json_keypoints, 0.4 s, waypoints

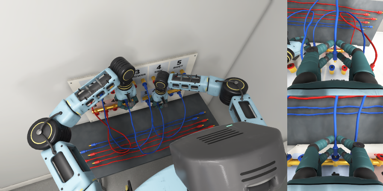R 522 -97 147, 0 0 -100, -1 100 0, 2, tips 19 -8 132, 19 10 132, -19 13 131, -19 -11 131. L 459 92 337, 0 0 -100, -6 100 0, 2, tips 19 9 132, 19 -10 132, -19 -12 130, -19 12 130. Base. Camera 53 144 970, 55 -18 -82, -29 -96 1
{"right": {"points": [521.6, -97.0, 267.4, 522.3, -108.2, 147.4, 522.1, -85.9, 147.4], "thumb": [18.7, -8.4, 131.7], "index": [18.6, 10.1, 131.6], "middle": [-18.6, 12.6, 131.1], "ring": [-18.6, -11.0, 130.9]}, "left": {"points": [458.3, 92.1, 456.8, 457.8, 103.6, 336.9, 459.3, 81.2, 336.8], "thumb": [18.6, 9.1, 131.7], "index": [18.6, -9.5, 131.7], "middle": [-18.6, -11.5, 130.1], "ring": [-18.6, 11.6, 130.1]}, "base": [0.0, 0.0, 0.000]}

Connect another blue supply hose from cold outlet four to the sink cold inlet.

{"right": {"points": [535.4, -96.9, 265.7, 536.4, -107.0, 145.8, 536.2, -87.0, 145.7], "thumb": [18.7, 25.6, 106.7], "index": [18.6, -35.9, 90.6], "middle": [-18.6, -32.4, 93.1], "ring": [-18.6, 32.9, 92.9]}, "left": {"points": [459.0, 92.1, 456.6, 458.4, 102.4, 336.7, 459.7, 82.5, 336.6], "thumb": [18.6, -15.7, 116.9], "index": [18.6, 26.1, 108.0], "middle": [-18.6, 19.3, 111.2], "ring": [-18.6, -20.0, 110.3]}, "base": [0.1, 0.0, 0.000]}
